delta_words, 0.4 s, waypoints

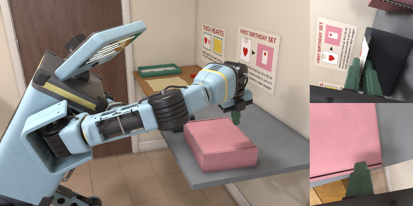R 283 489 1007, 15 96 22, 95 -20 23, 0. L 35 597 1323, 97 -1 23, 1 100 -1, 8. Base. Camera 672, -1 37 93, 100 4 0

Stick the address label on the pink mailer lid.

R right 0 L left 1 down 2 tipaway 0 open 8 B500500500
